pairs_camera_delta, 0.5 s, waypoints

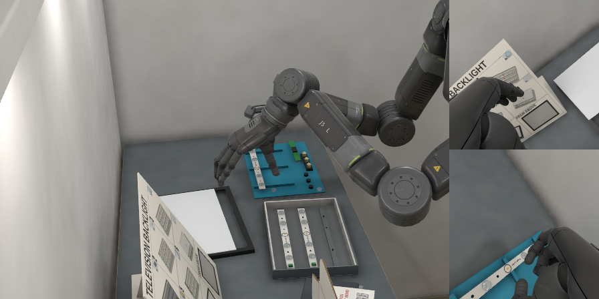R 101 6 2053, 7 90 43, -53 -33 78, 11, tips 17 28 106, 17 66 108, 6 43 74, -10 41 66, -22 39 60. L 49 50 1582, 5 89 46, 99 -9 5, 96, tips 15 12 123, 21 -106 124, 4 -106 125, -13 -107 122, -28 -104 102. Base. Camera 1827, -5 -89 -46

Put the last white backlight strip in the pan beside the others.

R: position x=-15 y=-1 z=+71 rotation rx=+1.8 ry=+23.0 rz=+11.8 grip=-1 thumb thumb_x=+0 thumb_y=+0 thumb_z=+0 index index_x=+0 index_y=+0 index_z=+0 middle middle_x=+0 middle_y=+0 middle_z=-1 ring ring_x=+0 ring_y=+0 ring_z=+0 little little_x=+0 little_y=+0 little_z=+0 | L: position x=+0 y=+0 z=+0 | base forward=+0 left=+0 turn_left=+0.0
